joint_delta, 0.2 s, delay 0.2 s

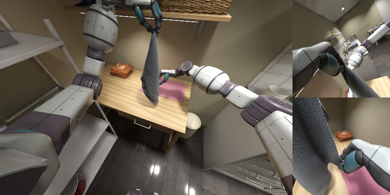R joints 83 27 -78 67 115 -49 -13, 798 48 971, -37 45 -81, 71 70 7, 0, tips 22 50 152, 30 71 154, 6 67 153. L joints 79 21 -14 84 99 -97 -37, 722 95 1370, 1 -50 -87, 0 87 -50, 0, tips 22 -51 152, 28 -70 155, 6 -65 152. Torso joints 532. Base. Head 12 48. Camera 152 16 1506, 66 14 -74, 21 -98 0

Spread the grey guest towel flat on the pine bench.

R499509501514500503502500t503524490i499482493m500496498 L500498498511498502509501t502477490i500520492m501504498 B489490495
